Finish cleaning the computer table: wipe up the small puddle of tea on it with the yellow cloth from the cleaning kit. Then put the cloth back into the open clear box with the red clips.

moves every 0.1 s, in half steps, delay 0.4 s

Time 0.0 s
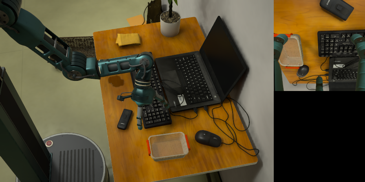C552 R504799454513599501535495594148t500416653i573542653m427542653e437742465

hold
R498500513504506495500t500505500i496498500m504498500
R493500533509514491500
R488500550513522486500t500504500i496498500m504498500
R486500559517526484500t500501501i497498501m503498501
R487500561518528483500t500509502i488493503m512493503
R487500561519528481500t500501500i499499500m501499500
R487500561519528481500t500506501i492495502m508495502
R487498561518526483500t500497499i505503498m495503498
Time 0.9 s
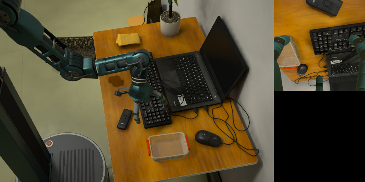C552 R502799461521598506545485588141t500421653i568539653m432539653e434743466

R487498561518526483500t500498499
R488498563517528482500
R488498563519528481500
R487496564520526482500
R486496567521526489500
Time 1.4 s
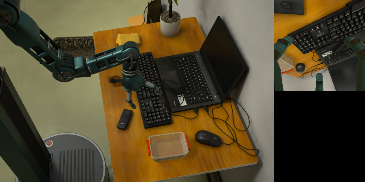C552 R499798478539591514561463570130t500425654i563536654m437536654e425747469

R488494570524526494500
R488494575527526499500
R486494576528526501500
R488492575528526501500
R488490575527526499500
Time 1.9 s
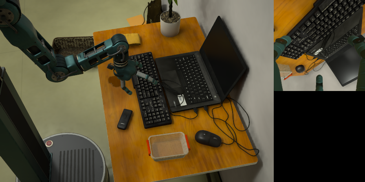C552 R496797495555582517569444546137t500423653i567538653m433538653e416750471

R486490576527526499500
R486490576528526501500
R486490576528526501500
R488488575527526499500
R486488576527526499500
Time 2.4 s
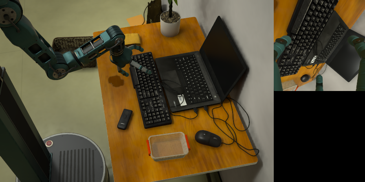C552 R493795516560577522576436513137t500423653i567538653m433538653e415750474

R486488576528526501500
R486490576528526501500
R486490576527526499500
R486488576527524499500
R486486576527524499500
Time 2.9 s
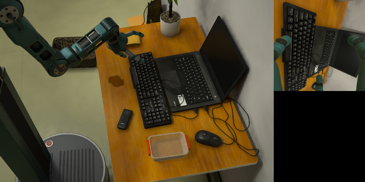C552 R489792536566571524575438478137t500423653i567538653m433538653e413750477

R488490570525524500500
R489492560522520499500
R492492540516514500500
R496496518
hold
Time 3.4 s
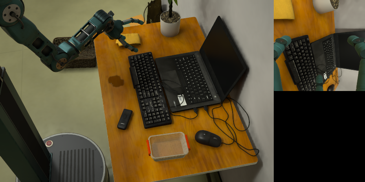C552 R486789556572565524566447447137t500423653i567538653m433538653e412749483

hold
hold
hold
hold
hold
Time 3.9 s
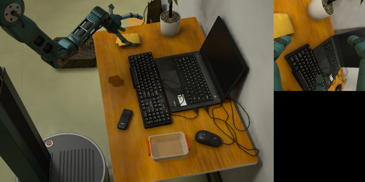C552 R484788563574563524561452437137t500423653i567538653m433538653e412748487

Re500512500
R499498498e501522502
Re501528502
Re502530504
Re503534505
